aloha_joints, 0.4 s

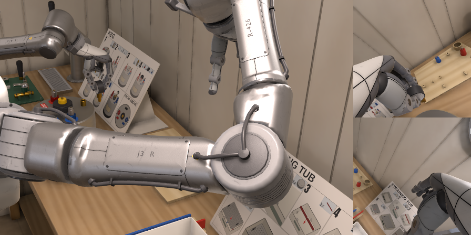R joints 62 86 -16 112 -93 99 -140, 499 -332 539, 0 0 -100, 100 0 0, 104, tips 9 -10 133, 25 112 135, 7 113 135, -11 113 131. L joints 40 62 -36 126 49 -78 48, 618 265 279, 1 0 -100, -97 24 -1, 12, tips 16 -34 134, 26 -62 135, 7 -63 135, -12 -46 60. Torso joints 765. Base. Camera -288 -938 980, 63 61 -48, 70 -71 3
[0.695, 1.086, -0.623, 2.199, 0.864, -1.366, 0.836, 0.12, 0.016, -0.034, 0.134, 0.026, -0.062, 0.135, 0.007, -0.063, 0.135, -0.012, -0.046, 0.060, 1.088, 1.495, -0.283, 1.951, -1.622, 1.726, -2.436, 1.00, 0.009, -0.010, 0.133, 0.025, 0.112, 0.135, 0.007, 0.113, 0.135, -0.011, 0.113, 0.131, 0.765, 0.000, 0.000, 0.000]

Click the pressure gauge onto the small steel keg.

[0.597, 1.215, -0.527, 2.272, 0.946, -1.324, 0.818, 0.00, 0.017, -0.065, 0.121, 0.022, -0.046, 0.128, 0.006, -0.047, 0.127, -0.012, -0.046, 0.060, 1.090, 1.493, -0.285, 1.950, -1.625, 1.727, -2.437, 1.00, 0.009, -0.010, 0.133, 0.025, 0.112, 0.135, 0.007, 0.113, 0.135, -0.011, 0.113, 0.131, 0.765, 0.000, 0.000, 0.000]
